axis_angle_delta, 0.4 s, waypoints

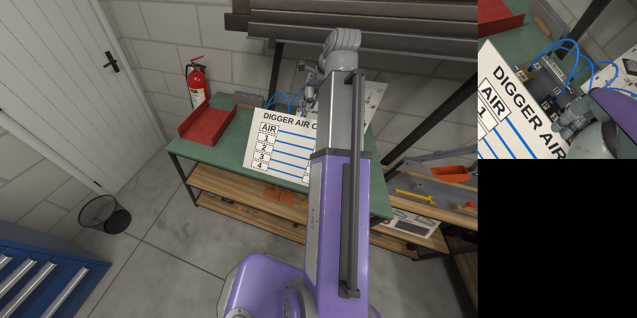R 618 150 1135, -33 -4 -94, 91 25 -33, 45, tips 15 18 121, 21 77 123, 4 78 123, -12 78 119, -28 79 107. Base. Head 20 50. Camera 29 198 1487, 60 22 -77, 34 -94 0

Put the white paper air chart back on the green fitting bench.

position: -6.0 0.1 0.9; rotation: -0.32 0.95 0.00 0.6; gripper: 4.5; thumb: 0.0 0.0 0.0; index: 0.0 0.1 -0.1; middle: 0.0 0.0 0.0; ring: 0.0 0.0 0.0; little: 0.0 0.0 0.0
base: 0.0 0.0 0.0
head: -0.4 -0.2
